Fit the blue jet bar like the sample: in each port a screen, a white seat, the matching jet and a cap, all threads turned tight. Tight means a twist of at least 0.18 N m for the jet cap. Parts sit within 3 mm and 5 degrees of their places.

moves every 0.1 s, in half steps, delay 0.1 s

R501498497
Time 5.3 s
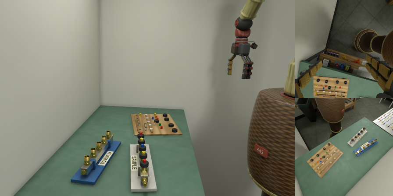C514 R622549583500600501527500404132e633406509

B501496500
B502487500
B503476500
R496500506 B505466500
B506459499
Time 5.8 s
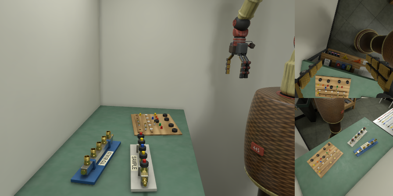C514 R620549588500600501527501404132e630407514

B507456499
B507457500
B506461500
B504470499
B503481499
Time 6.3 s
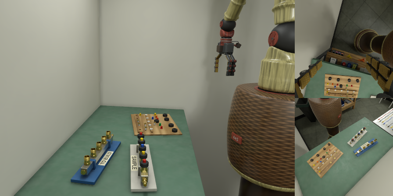C514 R610549610500600500527500404132e621406534

hold
hold
hold
hold
hold
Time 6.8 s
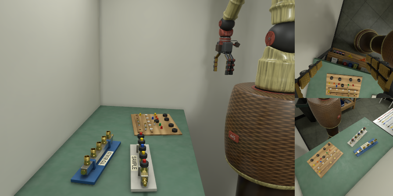C514 R609548612500600501527501404132e619406538

hold
hold
hold
R478500489500502500460
R452506483500504500460
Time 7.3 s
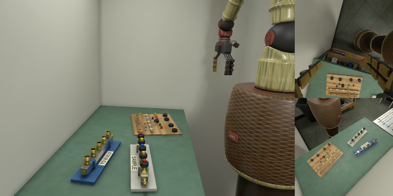C514 R608549612500600500527500404132e619406538

R424512477500506500460
R407514473500506500500
R397514470500506500460
R397514469501506502460
R398516468501506502460
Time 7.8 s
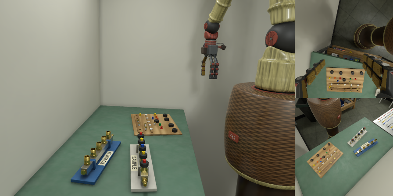C514 R585553606501600500521500402113e610408538

R398518468501504502460
R399520470499504503460
R399520470499506503460
R399524470499506503460
R400526471502506504460
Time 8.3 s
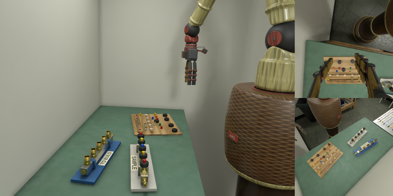C514 R557559598501600500516500401067e595412538

R404532470501506502460
R404534470499506503500
R406540471499504503500
R410546474501504502500
R417558475502506504500
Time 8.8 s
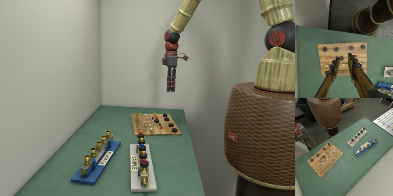C514 R530570590501600500511500401023e579421539

R424566477500506504500
R438578480499506503500
R451582485501506502500
R465576488501506502500
R475562491502506504500
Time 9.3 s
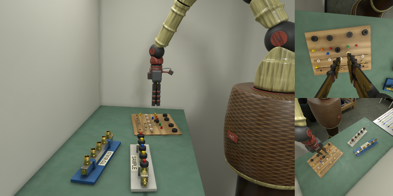C514 R511592585501600500504500400023e560440543

R484544493502506504500
R491528495501506502500
R496512500
R500502500
hold
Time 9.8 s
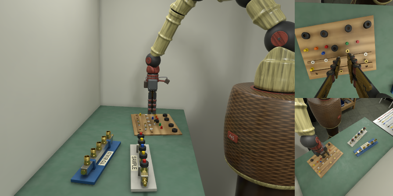C514 R508600584501600500501500400023e556446544

hold
hold
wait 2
R504492498
R506492498
hold
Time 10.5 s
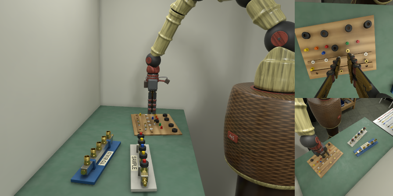C514 R508599584500600500501500400023e556446544

hold
hold
R509510490
R518522482
R523532478
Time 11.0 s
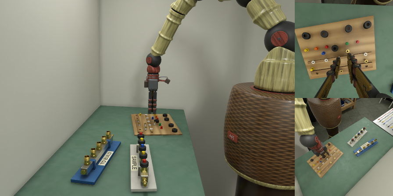C514 R509600583500600500501500400023e556446544

R520532481
R514528488
R507518495
R504508498
R504500498
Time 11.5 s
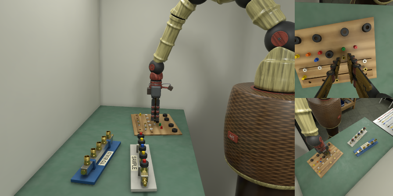C514 R512608580500600500501500400023e555450544

hold
hold
hold
R502506499
R502516499
R502518499
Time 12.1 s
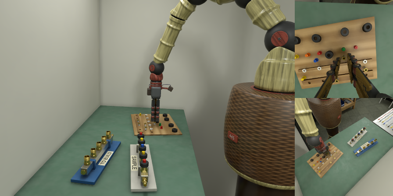C514 R513609580500600500501500400023e555451545

R502510499
R502502499
hold
R502496499500500500488
hold
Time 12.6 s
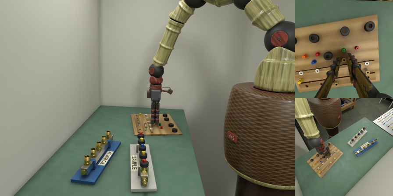C514 R512613580500600500501500400023e554453546

hold
hold
hold
hold
hold
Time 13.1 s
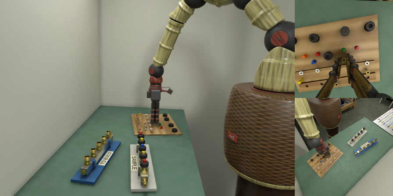C514 R512613580501600500501500400013e554454546

R504496498501500502497
hold
hold
hold
R501472497
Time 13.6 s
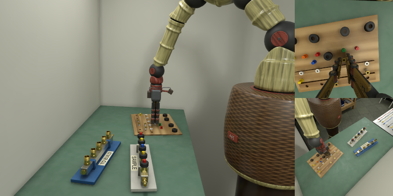C514 R513613580500600500501500400013e554453546

R500444496
R493416483
R488406464
R474416441
R463440420
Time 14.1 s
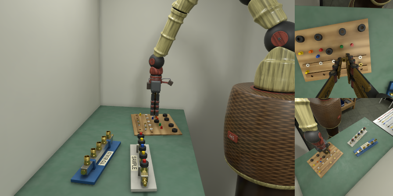C514 R511598576499600501501501400013e558441540

R455466406
R452480398
R453492396
R454494398
R454496398
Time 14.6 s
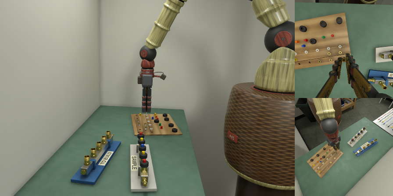C514 R498589549500600501500501400013e552434520

R453498396
R453498396
R452498397
R452496397498498501500
R453498396
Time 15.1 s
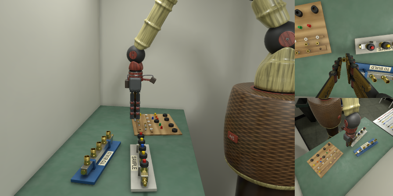C514 R486589524500600501501501400013e546435507

R454498398
R454498398
R454498398
R452496398
R452496397
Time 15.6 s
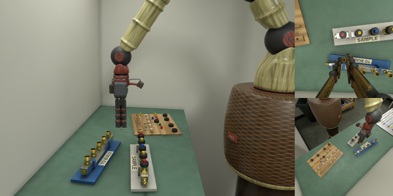C514 R473589496501600501501501400013e540439492

R453498396
R454498398
R453496400
R454498402
R455498406
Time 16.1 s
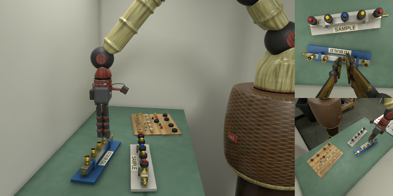C514 R459589469501600500501500400013e534446476

R462504418
R472510436
R485518463
R494518485
R501512497
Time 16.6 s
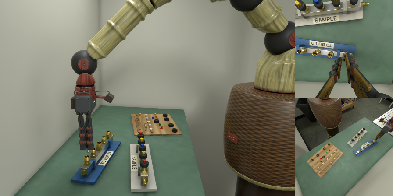C514 R450592449500600500501500400013e530455465

hold
hold
hold
hold
hold
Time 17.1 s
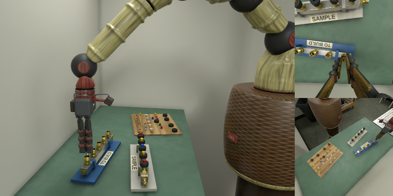C514 R450594448500600500501500400013e529457465

hold
R500496504
hold
hold
R503498501
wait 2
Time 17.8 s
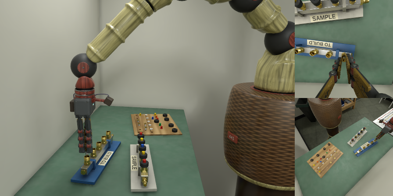C514 R449594448500600500501500400013e529457465

R503498501
R503502501
R503512501
R503522501
R503520501
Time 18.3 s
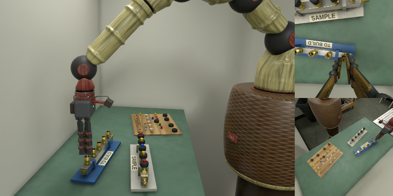C514 R449596448500600500501500400013e529458465

R503510501
hold
R503498501
hold
hold
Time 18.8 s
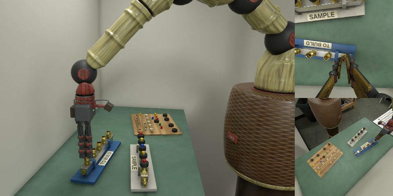C514 R449599448500600500501500400013e528460465

R503498501500500500510
hold
hold
hold
hold
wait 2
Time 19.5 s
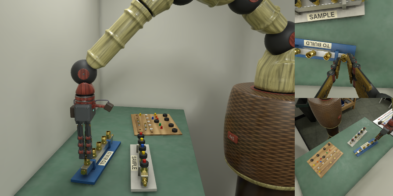C514 R449599448500600500501500400023e528461465

hold
hold
hold
R509482518
R517472536
R530474563
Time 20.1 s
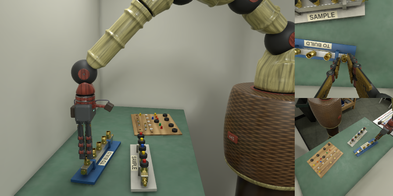C514 R450598449500600500501500400023e528459465

R541486585
R545492596
R544494599
R546498598
R548498597
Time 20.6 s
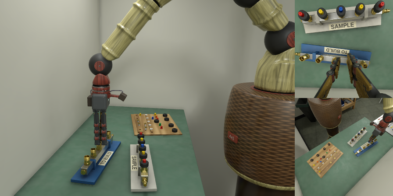C514 R460595471500600499501499400023e533449478

R548496597
R547496595
R547496595
R547496595
R547496595
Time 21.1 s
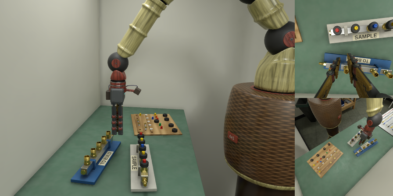C514 R472595498500600499501499400023e537443493

R547498595
R547496595
R547496595
R547496595
R546496593
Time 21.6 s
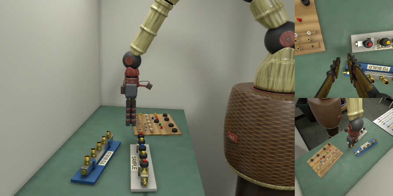C514 R484595524500600499501499400023e543440509

R546500593502498499500
R546506593
R544516588
R540528579
R530540559
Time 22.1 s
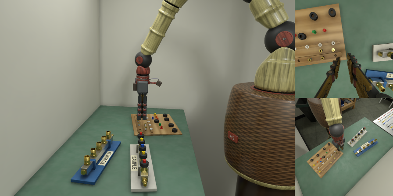C514 R496597550500600499502499400023e549441524

R519546536
R510540515
R505526502
R504510498
hold
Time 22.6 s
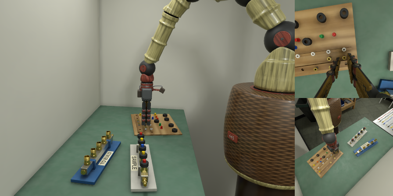C514 R500608560500600500502500400023e548449532

hold
hold
R502498499
hold
hold
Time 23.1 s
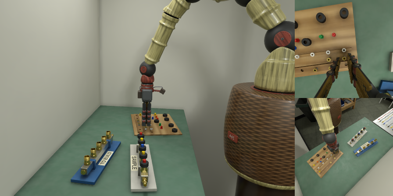C514 R500608560500600500502500400023e548450532

hold
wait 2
R503496497
hold
R503496497
hold
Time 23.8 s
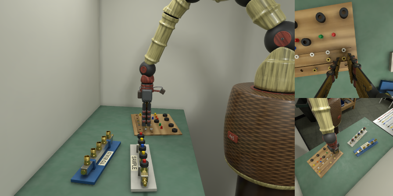C514 R500609559500600500502500400023e548450532

hold
R502506499
R502516499
R502518499
R500510500
hold
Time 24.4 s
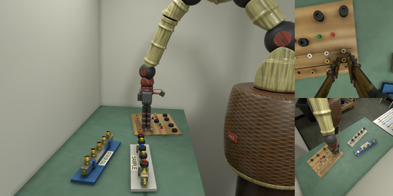C514 R500612559500600500502500400023e546452532

hold
R502496499501500502488
hold
R502498499500500500500
hold
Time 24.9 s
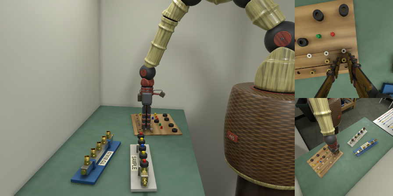C514 R500613559500600500502500400022e546453533

hold
hold
hold
R503496497500500500497
hold
R502496499
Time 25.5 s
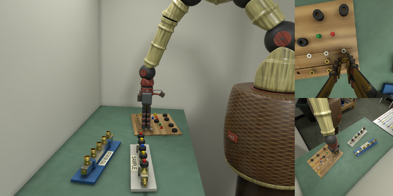C514 R500613559500600500502500400013e546453532

hold
hold
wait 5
R500472496
R498446490
R489424472
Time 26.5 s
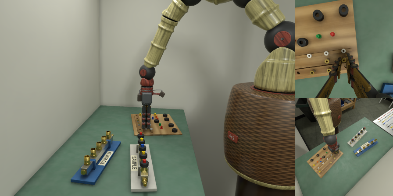C514 R500611559500600500502500400013e547452532

R480418452
R467426434
R461444419
R456460408
R455470404
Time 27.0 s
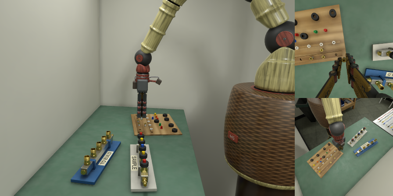C514 R493593545500600501502501400013e549438520

R455480404
R454488402
R454494402
R454496402
R454496402
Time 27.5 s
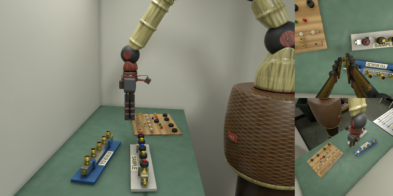C514 R480589519500600501502501400013e544437504

R451496401
R451498401
R452498403
R454496402
R454496402
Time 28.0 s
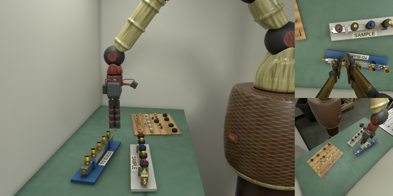C514 R466589493501600501502501400013e537442489

R455498404
R457498410
R465504424
R472512440
R484518466
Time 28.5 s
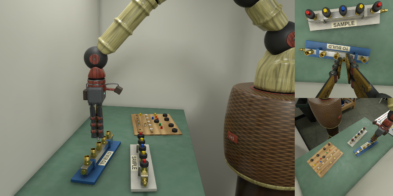C514 R454589468501600501502501400013e532449476

R494518485
R501510497
hold
hold
hold
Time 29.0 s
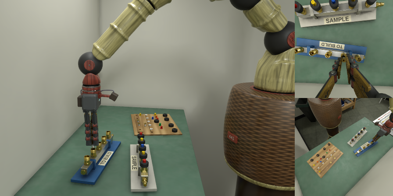C514 R452593462500600500502500400013e530454473

hold
hold
R501496502
R500496504
hold
hold
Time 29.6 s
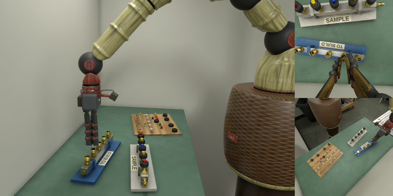C514 R451593463500600500502500400013e530454473

hold
R504500500
R507504501
R507514501
R503522501
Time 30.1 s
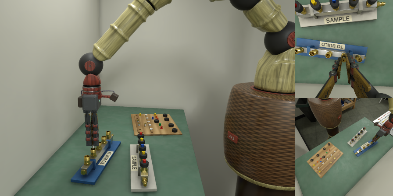C514 R452595463500600500502500400013e530454473

R503520501
R503510501
hold
R503498501
hold
